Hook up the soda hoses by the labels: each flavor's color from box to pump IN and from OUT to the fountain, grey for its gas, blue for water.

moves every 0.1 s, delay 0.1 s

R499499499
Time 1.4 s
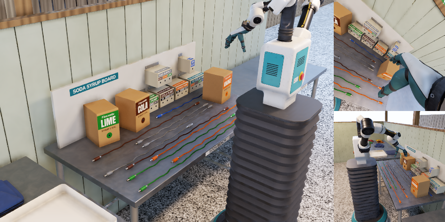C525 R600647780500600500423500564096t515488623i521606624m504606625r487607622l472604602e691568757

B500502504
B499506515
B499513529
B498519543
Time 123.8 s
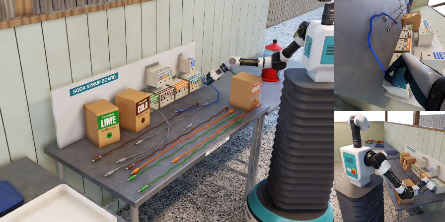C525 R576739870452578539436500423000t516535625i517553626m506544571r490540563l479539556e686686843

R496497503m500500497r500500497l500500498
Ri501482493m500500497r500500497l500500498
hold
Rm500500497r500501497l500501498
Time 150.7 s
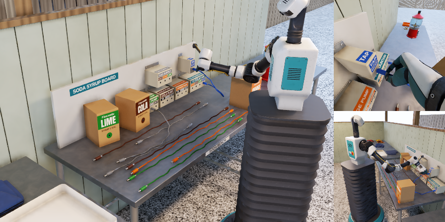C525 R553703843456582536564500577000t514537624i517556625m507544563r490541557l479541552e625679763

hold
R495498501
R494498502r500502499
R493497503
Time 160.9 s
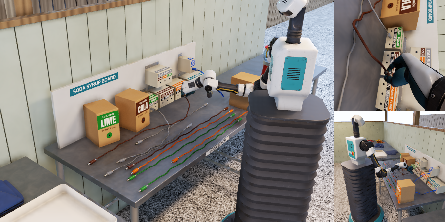C525 R527727789474574562407499462003t514534624i516559626m507545563r490543556l478542551e636696744

R485500484500482499500t503521492i504479492
R485502485500482499500t503524490i504477490
R484504486500481500500t504527489i504474488
R484506489499481500500t505529487i502471485
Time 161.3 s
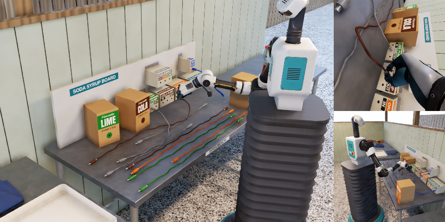C525 R520729782459574553421500438001t511536623i520559626m507545563r490543556l478542551e632694746

R484510491499483500500t508527488
R483515494500486500500t510527488i504471486
R481518496500490500500t511525490i503475488
R481516500t510517494i501483493m500501499
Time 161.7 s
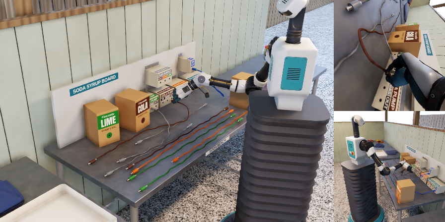C525 R512735780449574543435500424001t511536624i516559625m507545563r490543556l478542551e623692746

R483512503t510519493i503481492
R487506505t508522491i504478491
R490502505t503521492i503480492
R495499503t500513496i499486495
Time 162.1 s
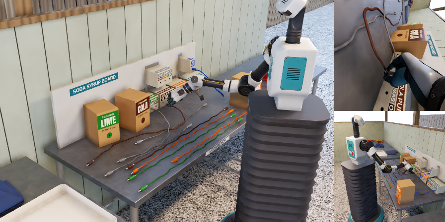C525 R506739782448574543436500423003t518535624i521559626m507546562r490543556l478542551e615691744

hold
hold
Rt501514495i502487495
hold
hold
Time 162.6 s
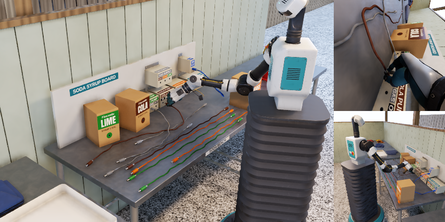C525 R505739782448574543436500423003t517534624i516560625m507546562r490543556l478542551e613690744

R497498503500498499500
R493498505500496499500
R494497504500496500500
hold
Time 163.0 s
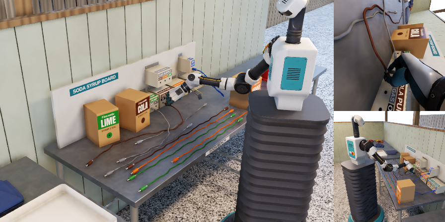C525 R503740784447575540439500421003t517534624i516560625m507546562r490543556l478542551e609687745

R501497499
Rt499514496m500499501
hold
hold
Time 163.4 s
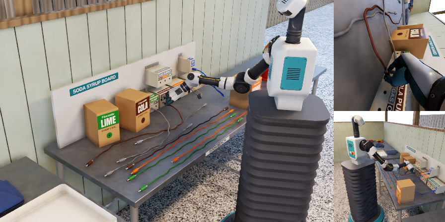C525 R503739784447575540440500420003t515534624i516560625m507545563r490543556l478542551e609687746

hold
hold
hold
R501498500499501499500
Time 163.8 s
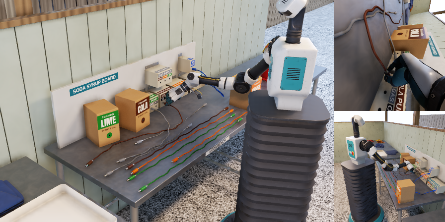C525 R503739784447575540440500420003t515534624i516560625m507545563r490543556l478542551e609687746

R500498501
R499498501499500499500
R498497501
hold
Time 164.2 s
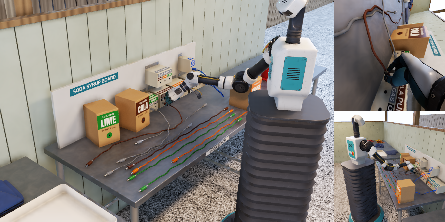C525 R502740785448576539439500421003t515534624i516560625m507545563r490543556l478542551e608686746

R499498500
hold
hold
Rt501516495i503485495
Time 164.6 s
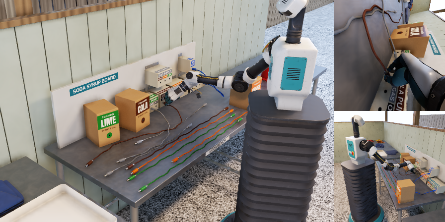C525 R502740785448576539439500421003t515534625i516560625m507545563r490543556l478542551e606685746

Rt501519493i503482493
Rt501523491i504478491
R499497500t500515495i502485495m500501499
R497497501t500513495i502486495
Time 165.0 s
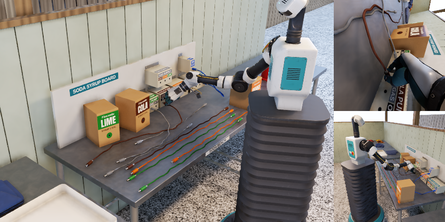C525 R502740785448576539439500421003t515535624i516560625m507545563r490543556l478542551e606685746

R496497502t500515495i502485495
R495497503500498500500t500518493i503482493
R495497504t500521492i504479491m500500501
R495497505501498501500t499523491i504476490
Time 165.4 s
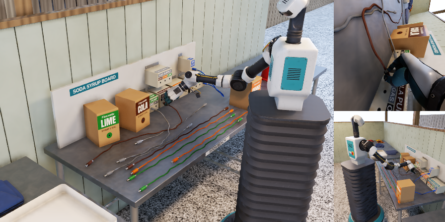C525 R501739786448576538441500420003t517535624i516560625m507546562r490543556l478542551e603683747

Rt499526489i505473488
R498497501t499528487i503471486
Ri502471486
hold
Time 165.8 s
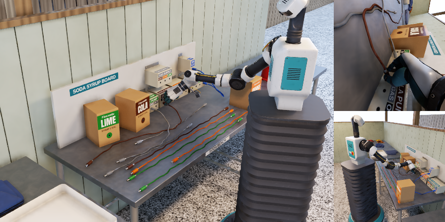C525 R500739786447576538441500419002t517535624i517560625m507546563r490543556l478542551e603682747

Rt499528488
hold
R500499500
R502500499
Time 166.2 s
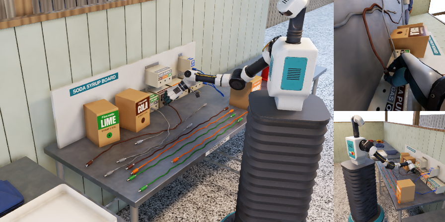C525 R500740786447576538441500419002t517535624i517560625m507546563r490543556l478542551e603683747

R501501499
R501500499
hold
hold
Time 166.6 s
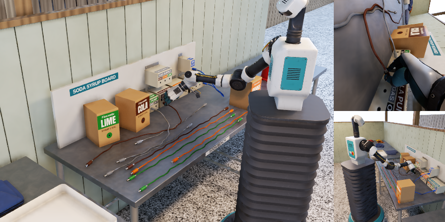C525 R501740786447576538441500419002t515535624i516560625m507546563r490543556l478542551e604683747

Rt500521492i503477491
Rt500507498i501492498
Rt500499500i498501500
Rt500497500i493504499
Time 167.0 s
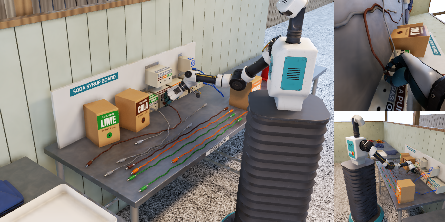C525 R501740786447576538441500419004t515534624i519561626m507546563r490543556l478542551e604683747

Rt500496500i497504499
hold
Ri499501500
Rt500499500m500499504r500499504l500499503
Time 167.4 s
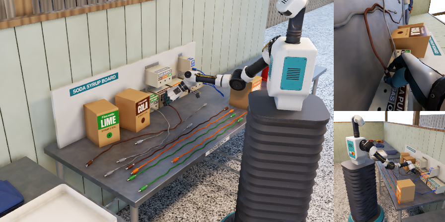C525 R500740786447576538441500419009t515531624i516564625m507546563r490543556l478542551e603683747

R502498498t500499500i499500500m500498507
R505498496500502500500m499498507r500498507l501498506
R508498493500504500500m499500504l500499503
R509498490500504500500m499501503r500501503l500500503
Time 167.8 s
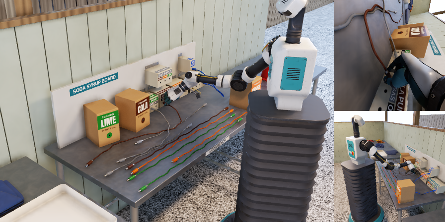C525 R502740785448576539439500421009t515530624i515565625m506543570r490541562l478540556e607686746

R509498491500504500500m500500502r500500502l500500502
R506498494m500500502r500500502
Rm500500502
Rm500500502l501500501
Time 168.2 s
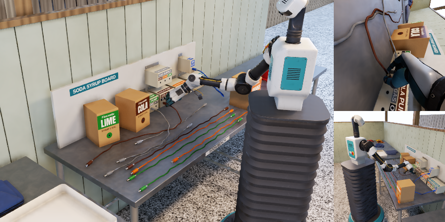C525 R505740783450576541436500423009t515530624i515565625m506544572r490541565l478540558e611688745

Rm500500502r500499501
Rt499504500i500495500l501499502
hold
R501497498t500504500i501495500
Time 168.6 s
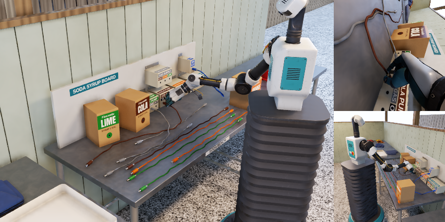C525 R504740783450576541436500423005t515533624i515561626m506544574r490540566l479539560e611688745

Rt500503500i500495500
Rt500503500i500495500
Rt500503500i500495500
Rt500504500i501494500
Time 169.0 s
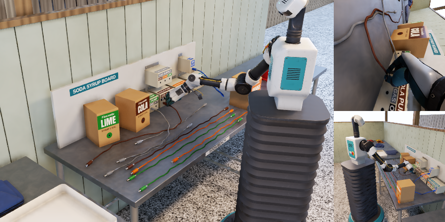C525 R504740783450576541437500423000t515535624i516557626m506544574r490540566l479539560e611689745

Rt501502499i501496498
Rt501510497i502489496m500500498r500500498l500501498
Rt502516495i503483494m500500497r500500497l501500497
Rt502517495i503483494m500500497l501500497
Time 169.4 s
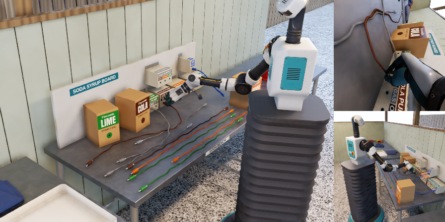C525 R504740783450576541437500423000t515536624i517555626m506544572r490540564l479539558e611689745

Rm500500497r500500497l501500497
Rm500500497r500500497
Rm500500497l500500498
Rm500500497r500500497l500500498
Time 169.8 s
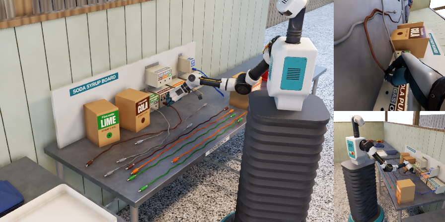C525 R504740783450576541436500423000t516536625i518554626m506544568r490540560l479539555e611689745

hold
R501497499m500500497r500501497l500501498
R500496499
R499496500m500500497r500501498l500501498
R498496501
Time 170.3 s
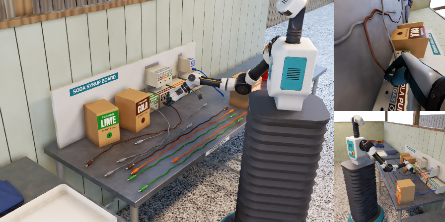C525 R504740783450576541436500423000t516536625i518554626m506544565r490541558l479540552e611688745

R497496502
R496496503m500501499r499501499l500501499
R496496503
hold
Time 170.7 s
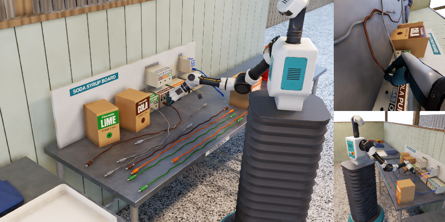C525 R504740783450577540437499423000t517536625i518554626m506545563r490541556l478542551e609688745

Rr500502499
hold
R496496503
R494494503
R491493504
R490493506
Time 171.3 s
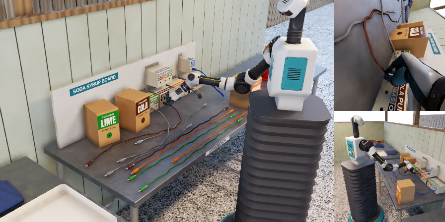C525 R504739783450577540437499423000t517536625i518554626m506545563r490543556l478542551e609687745

R490494507
R490494509
R490495508502501501500
R491495508t495509497i499490496m500500501r500500501l500500501
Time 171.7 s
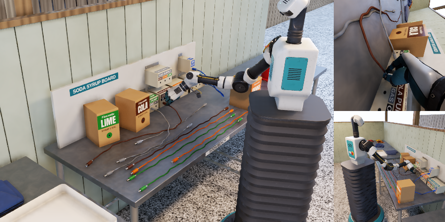C525 R502739784451577540437500423000t521537625i519554626m506545563r490543556l478542551e606686745

Rt495508498i499491497m500500502r500499502l501499502
Rm500499503r500499503l501499503
hold
Rt496509497m500499503r500499502
